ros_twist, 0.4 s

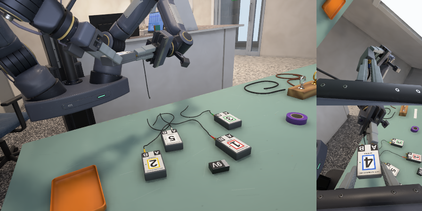R 505 2 278, -15 74 -66, 98 21 0, 54. L 502 93 273, 21 -98 0, 50 10 86, 7. Camera 1022 -207 362, -76 52 -40, 59 80 -9

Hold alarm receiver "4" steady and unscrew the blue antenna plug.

right_twist: {linear: {x: 0.000, y: 0.000, z: 0.000}, angular: {x: 0.00, y: 0.00, z: 0.00}}
right_gripper: {position: 0.044}
left_twist: {linear: {x: -0.002, y: 0.001, z: 0.001}, angular: {x: 0.01, y: 0.00, z: 0.00}}
left_gripper: {position: 0.022}
